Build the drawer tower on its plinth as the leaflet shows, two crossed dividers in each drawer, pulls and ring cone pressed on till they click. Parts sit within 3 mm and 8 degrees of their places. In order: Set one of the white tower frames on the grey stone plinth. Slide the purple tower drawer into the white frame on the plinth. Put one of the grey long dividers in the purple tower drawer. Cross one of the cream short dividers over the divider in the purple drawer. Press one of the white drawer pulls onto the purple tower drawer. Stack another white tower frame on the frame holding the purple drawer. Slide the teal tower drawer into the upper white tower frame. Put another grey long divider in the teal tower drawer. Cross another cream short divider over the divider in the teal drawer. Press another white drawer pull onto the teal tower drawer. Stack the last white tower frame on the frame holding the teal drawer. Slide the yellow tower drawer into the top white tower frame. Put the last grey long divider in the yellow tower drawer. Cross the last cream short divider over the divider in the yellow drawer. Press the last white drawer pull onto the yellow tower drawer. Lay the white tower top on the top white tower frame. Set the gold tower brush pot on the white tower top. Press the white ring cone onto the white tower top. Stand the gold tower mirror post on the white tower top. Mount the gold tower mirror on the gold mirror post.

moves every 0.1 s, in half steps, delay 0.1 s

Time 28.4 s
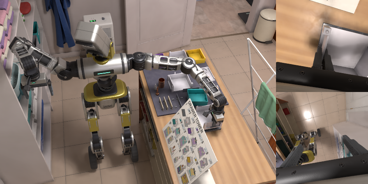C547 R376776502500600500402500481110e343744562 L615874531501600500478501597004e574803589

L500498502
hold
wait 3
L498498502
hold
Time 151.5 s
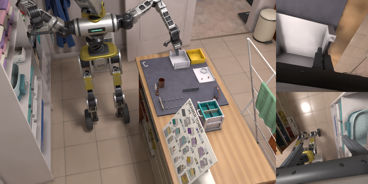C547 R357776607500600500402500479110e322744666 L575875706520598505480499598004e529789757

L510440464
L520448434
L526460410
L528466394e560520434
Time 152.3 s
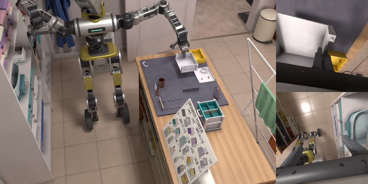C547 R357776607500600500402500479110e322743666 L584857673519598505478499598004e544793739

L528464394498500498500
L530464394
L530464394
L530464394498498498500
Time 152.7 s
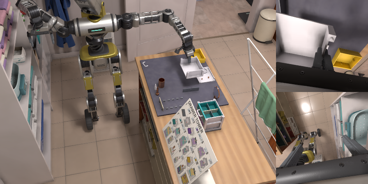C547 R357776607500600500402500479110e322744666 L590850651519598505478499598004e552798718

L530466396
L528466400
L526468406
L520474428
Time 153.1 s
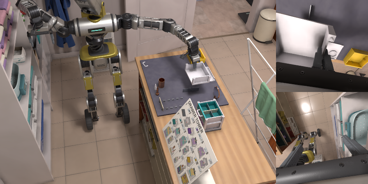C547 R357776607500600500402500479110e322744666 L595843629519598505477499597004e552801692

L514482452
L510488478
hold
hold
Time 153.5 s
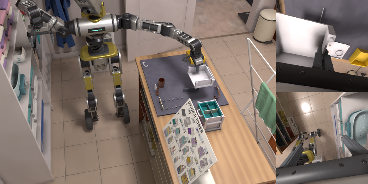C547 R357776607500600500402500479110e322744666 L598840620520598505477500597004e548800677

hold
B503500500
B513500499
B527500499
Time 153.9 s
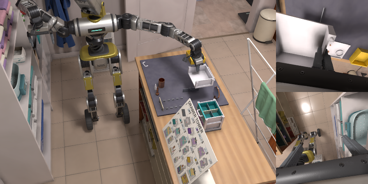C547 R357776607500600500402500479110e322744666 L598840620520598505477500597004e549800677

B540500498
B551500498
B558500498
B563500498
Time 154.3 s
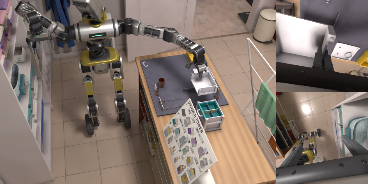C547 R360776589500600500402500479110e325744651 L601840601520598505478500598004e552800661

B563500497
B560500497
B553500498
B544500498
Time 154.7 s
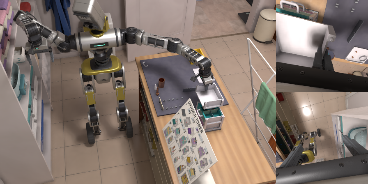C547 R365776563500600500402500480110e330744626 L606840573520598505479500598004e557800634

B533500499
B519500499
hold
hold
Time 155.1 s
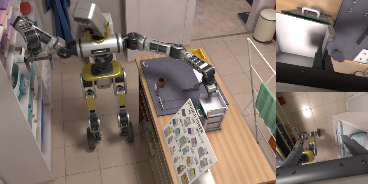C547 R367776551500600500402500481110e333744612 L608840561520598505479499598004e560800619

hold
hold
hold
hold
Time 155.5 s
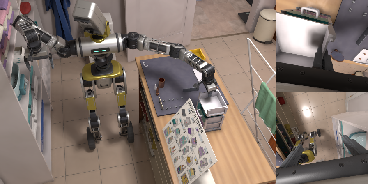C547 R367776552500600500402500481110e333743612 L608840562520598505479500598004e560800620

hold
L498492504
L498488508498498500500
L498504508
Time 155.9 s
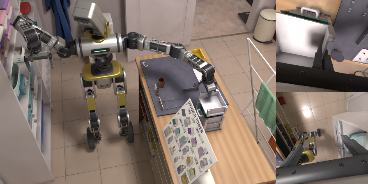C547 R367776552500600500402500481110e333744612 L608839562520598505479500598004e560800620

L498526504
L500536500
L500530498
L500516500
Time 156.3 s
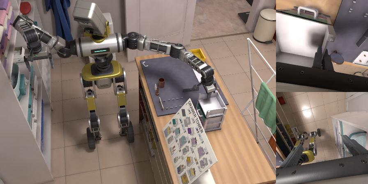C547 R367776552500600500402500481110e333744612 L608844563520598504478500598004e561801622

hold
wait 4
L498498500
hold
hold
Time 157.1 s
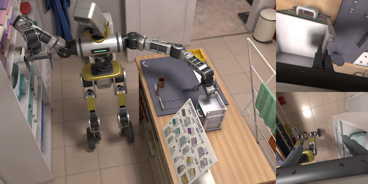C547 R367776552500600500402500481110e333744612 L608846563520598504478500598004e561802622

hold
L500500502500500498500
L502504502
L502508500
L500510500
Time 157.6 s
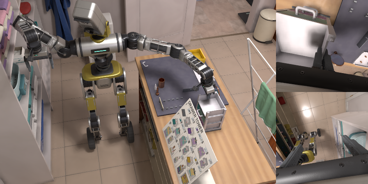C547 R367776552500600500402500481110e333744612 L608846563521598505478500598004e561803623

L500510500
L500508500
L500506500
hold
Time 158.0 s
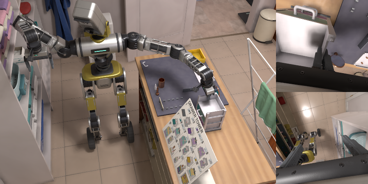C547 R367776552500600500402500481110e333744612 L608849563521598505478500598004e561803623

hold
L500500500500500500514
hold
hold
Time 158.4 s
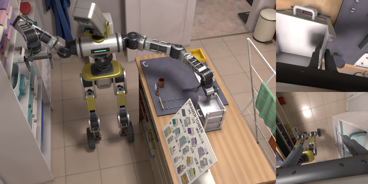C547 R367776552500600500402500481110e333744612 L608849563520598505478500598018e561804623

hold
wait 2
L500480500
L500456500
L500436500
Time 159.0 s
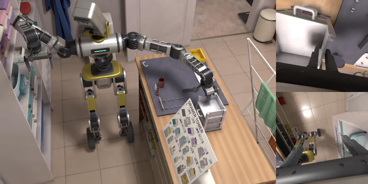C547 R367776552500600500402500481110e333744612 L608848563520598505478500598018e561803623

L500430502500500500512
L500434506500494500500
L500444514500486502500
L502470532500470504500
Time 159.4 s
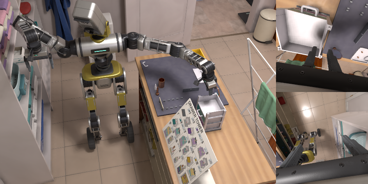C547 R367776552500600500402500481110e333744612 L608834564520598504477500597030e560798621

L504496550498452506500
L506512566496438508500
L506514574494430508500
L504516576494426508500
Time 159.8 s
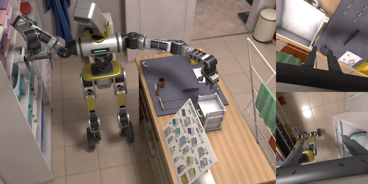C547 R367776552500600500402500481110e333744612 L609831573514599508447500585030e562798626

L504516574492426508500
L506516574492426506500
L506516574492426504500
L506516572490426504500
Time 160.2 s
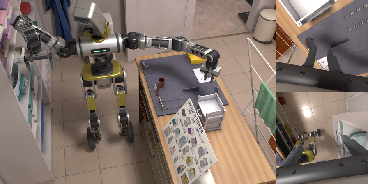C547 R367776552500600500402500481110e333744612 L610834589505600508411500545030e564800639

L506514572490426502500
L508514572490426500500
L510516572490426500500
L510516572490428498500e484482578
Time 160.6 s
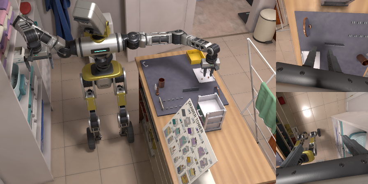C547 R367776552500600500402500481110e333744612 L612838605501600502400501492030e564798656

L510514572490428496500e478484576
L510514574490426496500e476488572
L512514574490426494500
L512516574492426492500
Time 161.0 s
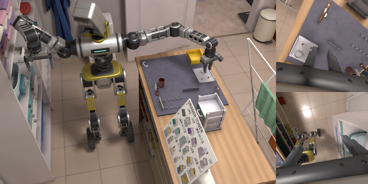C547 R367776552500600500402500480110e333744612 L614841620504600496419501442030e560794672

L512516576494426492500
L512514576496426492500
L512514576496426492500
L512514576498428490500
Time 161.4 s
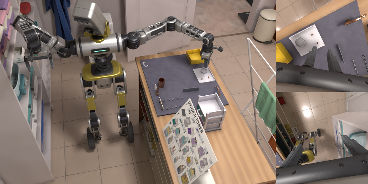C547 R367776552500600500402500481110e333743612 L617844636513599495461501408030e554791685

L512514578498428490500
L510514578500426490500
L510514580502426490500e482498522
L510514578504426490500
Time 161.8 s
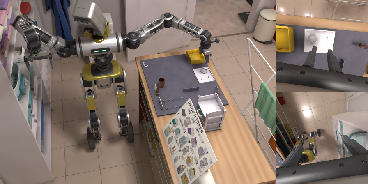C547 R367776552500600500402500481110e333743612 L619847653521598503514500401030e549789692

L510516580504426490500
L508514580506426490500
L506514582506426492500
L506514580508426494500
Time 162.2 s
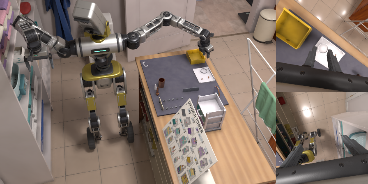C547 R367776552500600500402500481110e333744612 L622850670522596518563500422030e547788694

L506514580508426494500
L504514578510428496500
L502514578510428496500
L502514574510430498500
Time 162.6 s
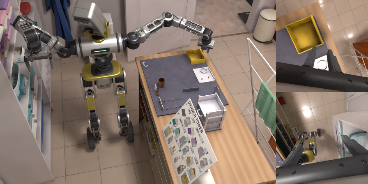C547 R367776552500600500402500481110e333744612 L623853687512594533594500467030e549788691

L502516570510434500500
L502528552508448500500
L500538534504466500500
L500542516502484500500
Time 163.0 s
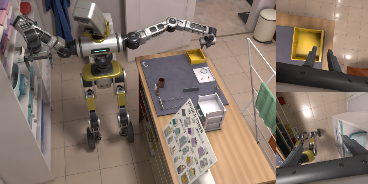C547 R367776552500600500402500481110e333744612 L623858701494591541599500513030e556794682

L502538506
L502522500
hold
L500500500
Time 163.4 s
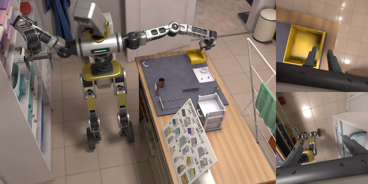C547 R367776552500600500402500481110e333744612 L623865703491591541598500520030e558798677

hold
L500504500
L500514500
L500528500
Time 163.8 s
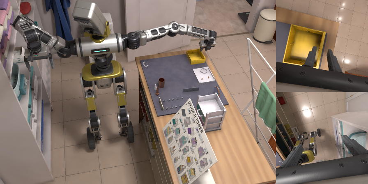C547 R367776552500600500402500481110e333744612 L623866703491591541598500520030e558798678

L500540500
L500542500
L500534500
L500524498
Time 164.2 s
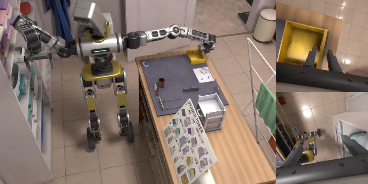C547 R367776552500600500402500481110e333744612 L623874704491591541598500520030e559802675

L500512500
hold
hold
L500500500500500498470
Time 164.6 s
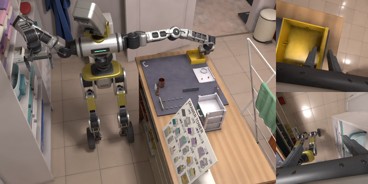C547 R367776552500600500402500481110e333744612 L623876704491591541598500520030e559805674

hold
hold
hold
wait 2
L500482500
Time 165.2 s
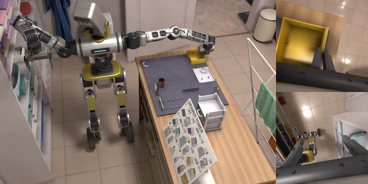C547 R367776552500600500402500481110e333744612 L623876703492591541598499520008e559804674

L498462498
L496446492500506500500
L494438480500514502500
L492438460500530502500
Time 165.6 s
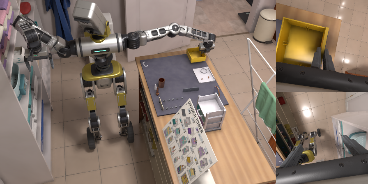C547 R367776552500600500402500481110e333744612 L623869703493591541598499518008e558799678

L488442438500544500500
L484444422500554500500
L482444414500558500500
L480444412500560500500
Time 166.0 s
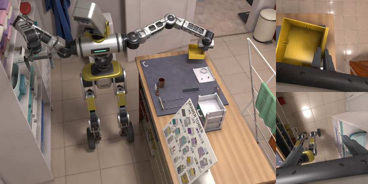C547 R367776552500600500402500481110e333743612 L621857691505590542599499489008e551788688

L480442412498560502500
L480442410498562502500
L480444408500562502500
L480446412500558502500e490492508
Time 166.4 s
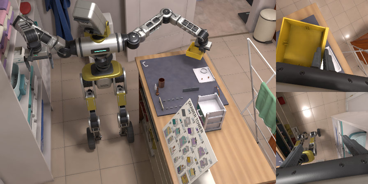C547 R367776552500600500402500481110e333743612 L616844672523591535585499447008e545781694

L482448418500554502500e494500506
L484458432498546500500
L488470450500534500500
L494482470500520500500
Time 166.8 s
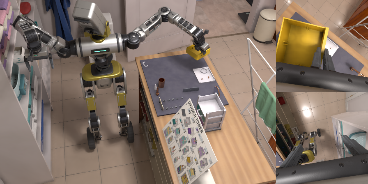C547 R367776552500600500402500481110e333744612 L612833655535591524557499418008e544780695

hold
hold
hold
hold
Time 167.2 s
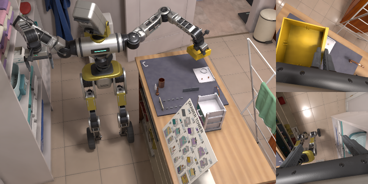C547 R367776552500600500402500481110e333744612 L611831651537591520550499413008e544780695

hold
B509500500
B524500501
B540500501
L500500492502500502500 B550500502
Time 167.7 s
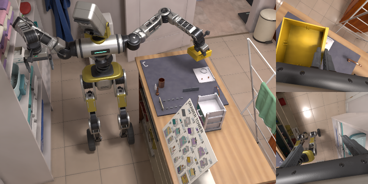C547 R368775547500600499402500480110e334744608 L613831646537591520550499413008e544780691

B553500502
B547500501
B535500501
B518500501
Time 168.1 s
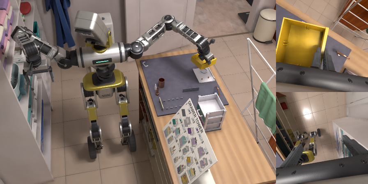C547 R373776525500600500402500480110e338744587 L617831625536591521550500414008e549780670

hold
hold
hold
hold
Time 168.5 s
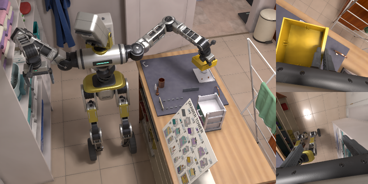C547 R373776523500600500402500480110e339744582 L617831624536591521550499414008e549780666

hold
hold
hold
hold
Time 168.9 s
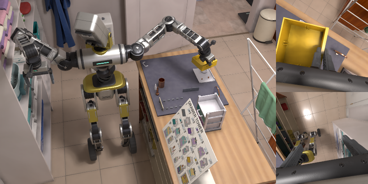C547 R373776523500600500402500480110e339744582 L617831624536591521550500414008e549780666

L498478498
L494458494500504500500
L490454476500516500500
L486466450500532500500
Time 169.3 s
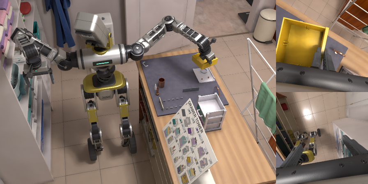C547 R373776523500600500402500480110e339744582 L616826623537591520548499412008e549779666

L480482420500550500500
L474494400500566500500
L470498390500572500500
L470500386500574500500
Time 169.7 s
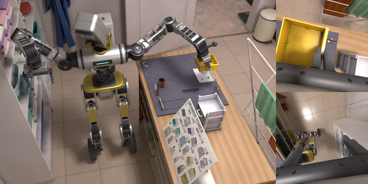C547 R373776523500600500402500480110e339744582 L612822605542591504510499401008e551780665

L470500386500574500500
L468500388500574500500
L466500388500574500500
L466500388500574500500
